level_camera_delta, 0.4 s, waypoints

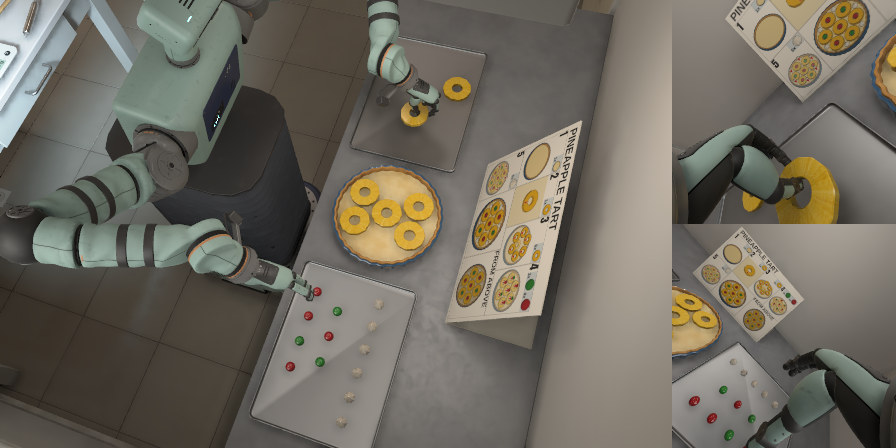R -193 1024 306, 0 100 0, 95 0 -32, 81, tips 13 -10 103, 20 89 104, 5 90 105. L 108 1221 805, -1 100 0, -99 -1 16, 8, tips 13 -24 104, 14 -52 105, 6 -37 53. Base. Camera 1293, -9 92 39, 100 9 0

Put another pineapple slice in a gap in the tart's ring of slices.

R500500499500500500500t500500500i500500500m500500500 L459503364500502499492t501488497i501511496m500500500 B500500500
